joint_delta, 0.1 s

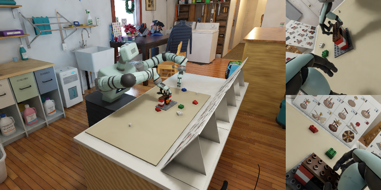R joints 126 42 -82 113 99 -100 141, 528 40 879, 1 15 -99, 100 -9 0, 18, tips 14 17 91, 14 59 92, 5 38 54. L joints 108 95 -77 106 148 -72 -19, 541 258 901, 0 0 -100, -35 94 0, 48, tips 12 -9 104, 20 -69 105, 6 -69 105. Torso joints 83. Base. Camera 1092 -1085 1459, -52 75 -41, 83 56 -2

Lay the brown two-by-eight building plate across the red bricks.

R507503504497510498495494t500505500i500496500m500499509 L500500500500500500500501t500500500i500500500m500499499 B500500500
